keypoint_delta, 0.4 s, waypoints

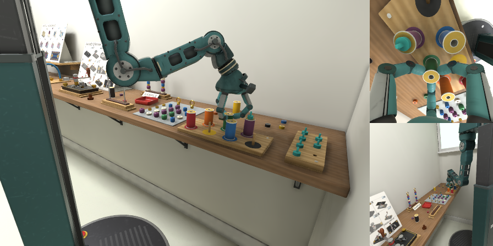R 150 226 636, 1 100 0, -99 1 13, 27, tips 0 -22 135, 19 11 135, -18 10 135. Base. Camera 278, 1 36 93, 100 -3 0

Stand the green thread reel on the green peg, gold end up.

R500497500505501499495501501t500498500i503502501m497502501 B500500500
